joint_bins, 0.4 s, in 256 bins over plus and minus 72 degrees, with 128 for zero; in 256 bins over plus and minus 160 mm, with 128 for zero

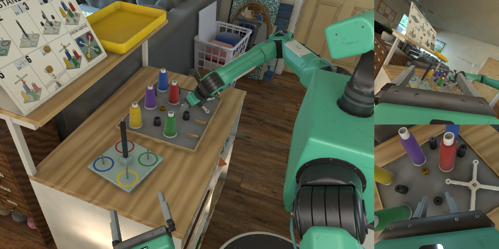R joints 78 64 -97 121 -139 74 89, 572 -346 74, 52 -20 -83, -37 -93 -1, 43. L joints -27 55 18 128 -25 29 -71, 464 304 249, 62 -76 20, -77 -53 36, 110. Torso joints 592. Base. Camera 243 677 865, 23 -73 -64, -93 -35 7

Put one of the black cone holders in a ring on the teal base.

127 127 128 127 127 127 129 101 128 128 128 128 128 128 128 255 128 128 128 128
